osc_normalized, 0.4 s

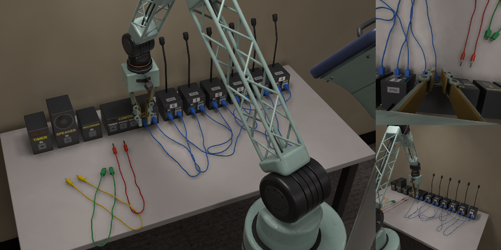R 237 -704 76, 0 0 -100, 100 -3 0, 21. Base. Camera 625 729 1317, -28 -70 -65, -93 37 0

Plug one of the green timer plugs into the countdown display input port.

[0.420, 0.304, 0.035, -0.003, -0.005, -0.268, 0.77, 0.000, 0.000, 0.000]
